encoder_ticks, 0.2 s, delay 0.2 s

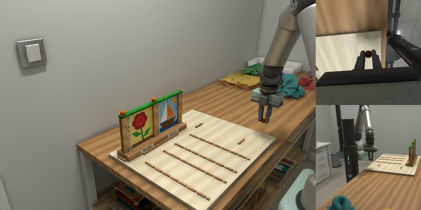R joints 122 29 -18 112 13 42 -148, -304 -325 107, 0 0 -100, -2 100 0, 17. Torso joints 487. Base. Camera 667 26 593, -65 -64 -40, -70 72 -2
3434,2373,1841,3318,2195,2523,359,17,487,0,0,2048

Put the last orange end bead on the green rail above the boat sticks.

3334,2360,1839,3222,2170,2631,487,0,487,0,0,2048
